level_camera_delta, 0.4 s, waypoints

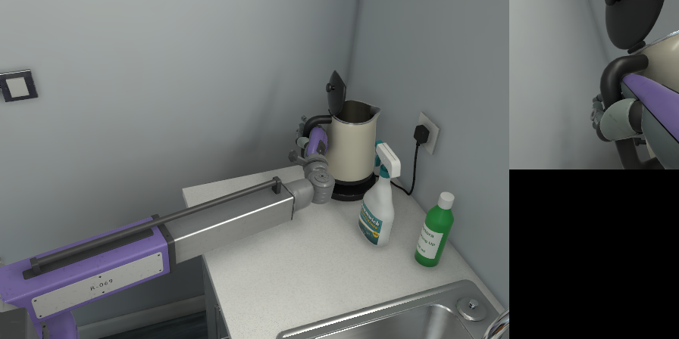R 124 842 1185, -53 29 79, 63 -49 60, 0, tips 22 68 104, 20 92 122, 4 52 121, -12 91 120, -26 90 104. Camera 1005, 1 64 77, 100 -1 0

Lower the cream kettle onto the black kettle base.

R503521496499500495500t500501499i501499500m500500500r500501500l498502499
